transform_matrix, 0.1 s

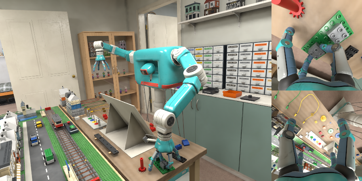R 331 -399 1153, 0 1 -100, 0 100 1, 126, tips 0 -73 123, 72 0 123, 0 72 123, -72 0 123. L 480 541 781, 2 -2 -100, -18 -98 2, 25, tips 0 19 122, 75 0 122, 0 -19 121, -76 0 121. Base. Camera 928 1028 1269, -54 -81 -22, -82 57 -8
right matrix: -1.000 -0.003 0.002 0.331 -0.003 1.000 0.010 -0.399 -0.002 0.010 -1.000 1.153; gripper: 0.126; thumb: 0.000 -0.073 0.123; index: 0.072 0.000 0.123; middle: 0.000 0.072 0.123; ring: -0.072 0.000 0.123
left matrix: 0.984 -0.178 0.021 0.480 -0.178 -0.984 -0.020 0.541 0.024 0.016 -1.000 0.781; gripper: 0.025; thumb: 0.000 0.019 0.122; index: 0.075 0.000 0.122; middle: 0.000 -0.019 0.121; ring: -0.076 0.000 0.121
base: 0.000 0.000 0.000

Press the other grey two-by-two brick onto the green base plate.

right matrix: -1.000 -0.003 0.000 0.333 -0.003 1.000 0.009 -0.397 0.000 0.009 -1.000 1.153
left matrix: 0.983 -0.181 0.014 0.478 -0.180 -0.983 -0.021 0.541 0.018 0.018 -1.000 0.777; gripper: 0.010; thumb: 0.000 0.009 0.117; index: 0.075 0.000 0.121; middle: 0.000 -0.004 0.114; ring: -0.075 0.000 0.122
